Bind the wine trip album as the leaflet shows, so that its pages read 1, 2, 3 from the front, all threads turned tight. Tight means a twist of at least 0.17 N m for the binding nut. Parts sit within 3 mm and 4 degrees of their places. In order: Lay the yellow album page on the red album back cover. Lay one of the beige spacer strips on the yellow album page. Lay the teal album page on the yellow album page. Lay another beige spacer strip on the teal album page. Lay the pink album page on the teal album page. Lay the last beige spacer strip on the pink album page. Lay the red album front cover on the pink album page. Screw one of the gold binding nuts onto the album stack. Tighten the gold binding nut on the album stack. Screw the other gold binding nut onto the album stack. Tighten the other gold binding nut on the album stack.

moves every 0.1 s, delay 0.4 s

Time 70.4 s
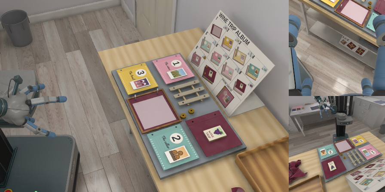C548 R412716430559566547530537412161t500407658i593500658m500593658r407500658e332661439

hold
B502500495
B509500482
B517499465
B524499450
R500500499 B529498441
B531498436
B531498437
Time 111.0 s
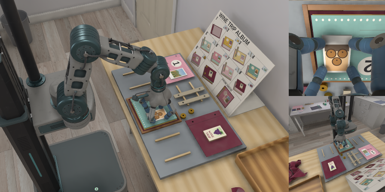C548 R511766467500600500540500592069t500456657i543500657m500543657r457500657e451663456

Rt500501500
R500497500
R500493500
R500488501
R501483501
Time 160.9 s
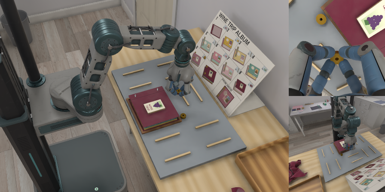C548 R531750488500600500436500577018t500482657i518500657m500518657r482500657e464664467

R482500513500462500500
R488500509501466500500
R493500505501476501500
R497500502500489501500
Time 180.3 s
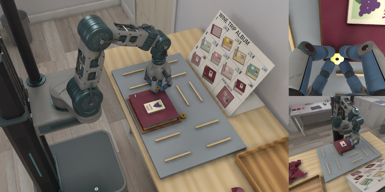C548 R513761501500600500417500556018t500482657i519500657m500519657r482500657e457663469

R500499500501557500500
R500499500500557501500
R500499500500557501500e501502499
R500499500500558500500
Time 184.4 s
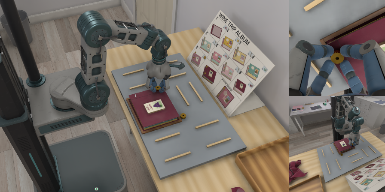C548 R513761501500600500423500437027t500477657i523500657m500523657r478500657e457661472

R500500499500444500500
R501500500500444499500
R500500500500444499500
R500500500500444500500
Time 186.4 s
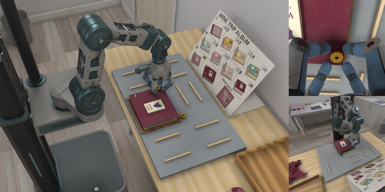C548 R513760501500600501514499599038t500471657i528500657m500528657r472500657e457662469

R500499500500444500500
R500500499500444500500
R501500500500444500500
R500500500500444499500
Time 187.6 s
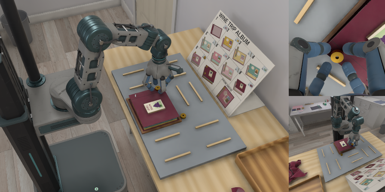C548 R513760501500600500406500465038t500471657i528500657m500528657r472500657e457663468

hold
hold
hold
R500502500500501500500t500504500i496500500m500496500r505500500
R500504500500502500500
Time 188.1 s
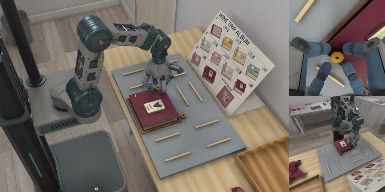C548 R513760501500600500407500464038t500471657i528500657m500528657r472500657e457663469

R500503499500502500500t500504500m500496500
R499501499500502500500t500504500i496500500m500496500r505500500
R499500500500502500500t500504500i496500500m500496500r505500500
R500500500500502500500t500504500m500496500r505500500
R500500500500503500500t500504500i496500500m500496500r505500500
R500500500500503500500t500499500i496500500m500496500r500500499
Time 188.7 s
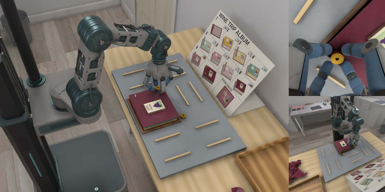C548 R513762501500600500406500466030t500475657i525500657m500524657r476500657e457663469

R500500500500503500500t500501500i499500500m500499500r502500499
R500500500500507500500t500507496i491500495m500490495r512500494
R500500500500526500500t500513494i483500491m500483491r520500490
R500500500500546500500t500513494i482500491m500482491r520500490
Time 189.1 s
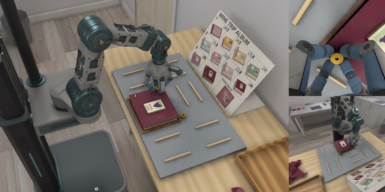C548 R513761501500600500405500470023t500479658i521500657m500521657r480500658e457663469

R500500500500555500500t500513494i481500490m500481490r521500489e500502499
R500500500500557500500t500514493i479500488m500479488r523500487
R500500499500557500500t500516492i476500486m500476486r525500485
R501500500500557500500
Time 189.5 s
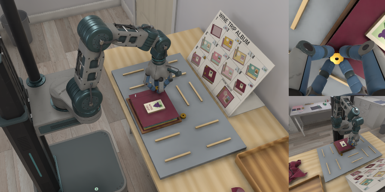C548 R513762501500600500400500496019t500481656i519500656m500518657r482500657e457663469

R500500500500558500500
R500500500501558500500t500515492
R500500500501557501500
R500500500500557501500
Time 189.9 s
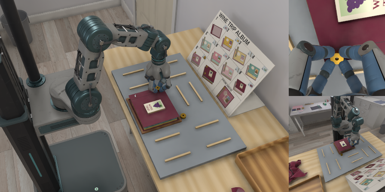C548 R513762501501600500430500572018t500481656i519500656m500518656r482500657e457663469

R500500500500557501500
R500500500500557500500
R500500500500557500500e500501498
R500500500500557500500
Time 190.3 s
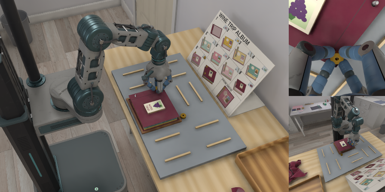C548 R513762501500600500508499600018t500481656i519500656m500518656r482500657e457663469

R500500500501557500500
R500500500501557500500
R500500500501557500500
R500500500500557500500
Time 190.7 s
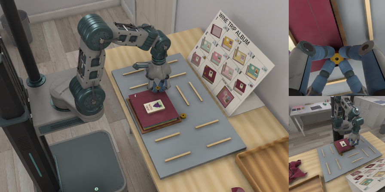C548 R513762501500600500579500561018t500481656i519500656m500518656r482500657e457663469

R500500501500557500500
R500500500501558500500
R500500500501558500500
R500500500501557500500
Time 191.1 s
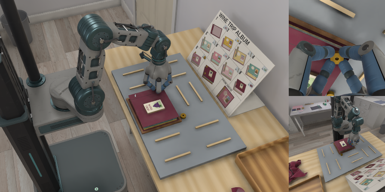C548 R513762501501600500598499481018t500481656i519500656m500518656r482500657e457662470

R500500500500557500500e500501499
R500500500500557500500
R500500500500557500500
R500500500500558500500
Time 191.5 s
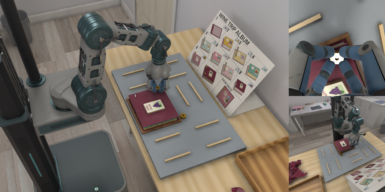C548 R513762501500600500551500414018t500481656i519500656m500518656r483500657e457661471

R500500500500558499500
R500500500500553499500
R501500500500534500500i476499486r524499486
R501500500500513500500
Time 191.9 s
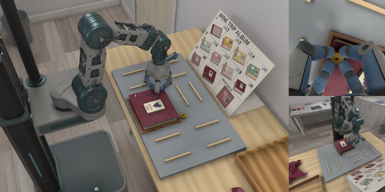C548 R513762501500600500470500405018t500481656i519500656m500518656r482500657e457661471

Rt500513493i479499488m500480488r521499488
Rt500514493i477499487m500478487r523499487
Rt500512494i481499490m500482490r519499490
R500500500500499499500t500504498i493500497m500494497r506500497
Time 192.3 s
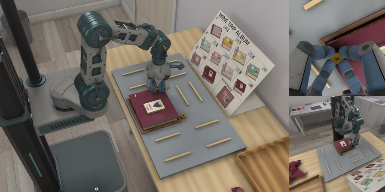C548 R513762501500600500420500440018t500481656i519500656m500518656r482500657e457661472

R500500500500498499500t500499500i501500500m500501500r499500500
R500499500500498500500t500497500i503500500m500503500r497500500
R500499500500497500500t500495500i505500500m500505500r496500500
R500499500500496500500t500492500i508500500m500509500r491500500
R500498500500492500500
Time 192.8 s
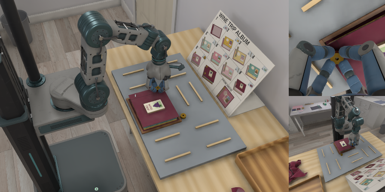C548 R513762501500600500421500439019t500481656i519500657m500518657r481500657e457661472

R500498500500474500500t500496501i504500501m500505501
R500499500500455500500
R500499500500446500500
R500499500500444500500
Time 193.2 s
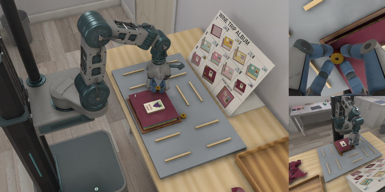C548 R513761501500600500424500435033t500474657i526500657m500525657r475500657e457661472

R500500500500444500500
R500500500500444500500
R500500500500444500500e501502495
R500500500500444500500
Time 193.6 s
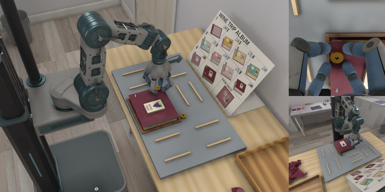C548 R513761501500600500479500402038t500471657i528500658m500528658r471500657e457661471

R500500499500444500500
R500500501500443500500
R500500500500443499500
R500500499500444499500
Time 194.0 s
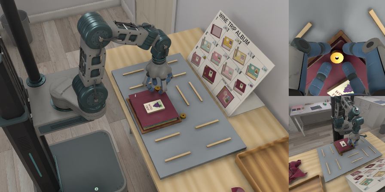C548 R513761501500600500558500418038t500471658i528500658m500528658r471500657e457662470

R500500500500444500500
R500500501499444500500
R500500501499444500500
R500500500500444500500
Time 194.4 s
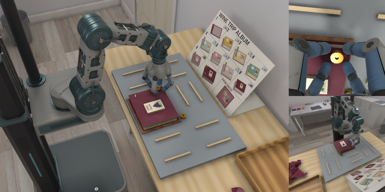C548 R513761501501600500599499488038t500471658i528500658m500528658r471500657e457662469

R500500500500444500500
R500500500500444500500
R500500500499444500500
R500500500499444500500
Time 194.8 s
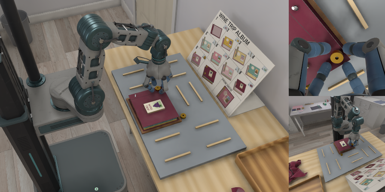C548 R513761501500600500576500565038t500471657i528500658m500528658r471500657e457662469

R500500500500444500500
R500500500500444500500
R500500500500444499500e499503497
R500500500500443499500
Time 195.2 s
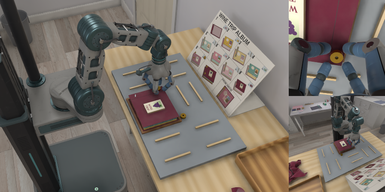C548 R513761501500600500503500600038t500471658i528500658m500528658r471500657e457662469

R499499499500444500500
R500500500500444500500
R500500500500444500500
R500500500500446499500
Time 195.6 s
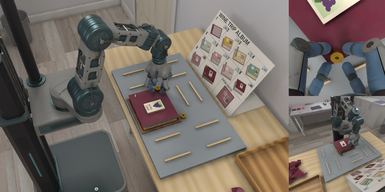C548 R513761501500600500428500570038t500471657i528500658m500528658r471500657e457663468

R500500500500460499500
R500500500500476500500
R500500500500489500500
hold
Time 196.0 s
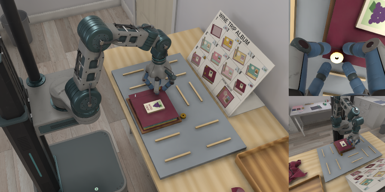C548 R513761501500600500400500495038t500471657i528500658m500528658r471500657e457663468

hold
hold
R500501500500501500500t500505500i495500500m500495500r505500500
R500502500500502500500
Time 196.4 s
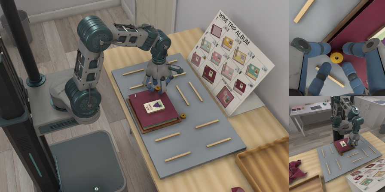C548 R513761501500600500407500463038t500471657i528500658m500528658r471500657e457663468

R500502500500503500500t500505500i494500500m500495500
R500501500500503500500t500505500i494500500m500495500r505500500
R500500500500502500500t500505500i494500500m500495500r505500500
R500501500500502500500t500505500i494500500m500495500
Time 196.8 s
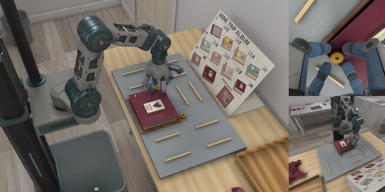C548 R513761501500600500407500465032t500475658i525500658m500525658r474500657e457663468

R500501500500502500500i499500500m500494500r505500500
R499501500500503500500t500501499i498500499m500498499r501500500
R500501500500504500500t500508496i488500494m500489494r511500495
R500501500500507500500t500515492i478500488m500480488r520500489
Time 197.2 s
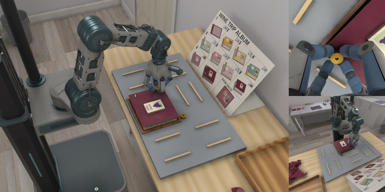C548 R513761501500600500405500468022t500480658i520500658m500521658r479500657e457663469

R500501500500524500500t500519490i472500483m500473484r526500484
R500500500500542500500i473500484m500474485
R500500500500551500500t500517491m500475485
R500500500501553500500e500502499
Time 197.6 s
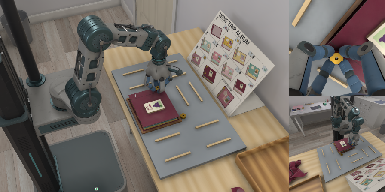C548 R513762501500600500403500474019t500481657i518500657m500519657r481500657e457663469

R500500500501553500500i474500485
R500500500500553500500
R500500500500553501500
R500500500500553500500
